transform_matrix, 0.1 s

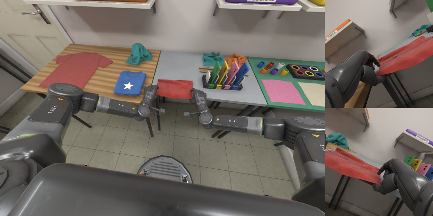R 561 -106 6, 68 27 -68, 71 0 71, 19, tips 15 23 124, 15 71 125, 6 43 74, -10 40 65, -22 39 59. L 562 115 6, 70 -14 -70, -71 0 -70, 18, tips 15 -24 124, 15 -70 125, 6 -44 74, -10 -40 66, -21 -39 59. Base. Head 8 54. Camera 97 10 556, 53 8 -85, 14 -99 -1
right matrix: -0.196 0.705 0.681 0.561 0.962 0.003 0.274 -0.106 0.192 0.709 -0.679 0.006; gripper: 0.019; thumb: 0.015 0.023 0.124; index: 0.015 0.071 0.125; middle: 0.006 0.043 0.074; ring: -0.010 0.040 0.065; little: -0.022 0.039 0.059
left matrix: -0.100 -0.710 0.697 0.562 -0.990 0.000 -0.143 0.115 0.101 -0.704 -0.703 0.006; gripper: 0.018; thumb: 0.015 -0.024 0.124; index: 0.015 -0.070 0.125; middle: 0.006 -0.044 0.074; ring: -0.010 -0.040 0.066; little: -0.021 -0.039 0.059
base: 0.000 0.000 0.000
head: 0.139 0.943

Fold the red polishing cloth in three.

right matrix: -0.197 0.706 0.681 0.558 0.962 0.003 0.275 -0.106 0.192 0.709 -0.679 0.011; gripper: 0.007; thumb: 0.016 0.031 0.123; index: 0.016 0.063 0.124; middle: 0.006 0.043 0.071; ring: -0.010 0.040 0.063; little: -0.020 0.039 0.057
left matrix: -0.101 -0.710 0.697 0.558 -0.990 0.001 -0.142 0.115 0.101 -0.704 -0.703 0.011; gripper: 0.006; thumb: 0.016 -0.033 0.123; index: 0.016 -0.062 0.124; middle: 0.006 -0.043 0.071; ring: -0.010 -0.040 0.063; little: -0.021 -0.039 0.056
head: 0.139 0.942
